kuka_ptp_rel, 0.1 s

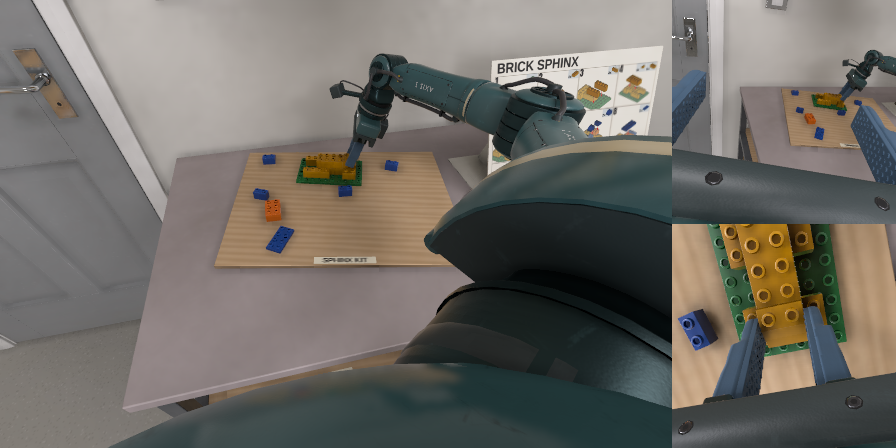R joints 62 67 -63 61 -85 74 -52, 520 -519 59, 23 21 -95, 67 -74 0, 30. L joints 31 40 43 142 -75 88 7, 310 242 435, 65 -76 -7, -76 -65 -5, 110. Torso joints 366. Base. Head -44 47. Camera 87 -55 494, 50 -47 -73, -69 -72 0

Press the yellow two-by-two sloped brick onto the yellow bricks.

R: PTP_REL {A1 0.10, A2 -0.47, A3 0.00, A4 -1.02, A5 -0.02, A6 0.06, A7 -0.60}
R: GRIP(21.5)
L: PTP_REL {A1 0.02, A2 0.02, A3 -0.15, A4 -0.01, A5 -0.10, A6 -0.06, A7 0.00}
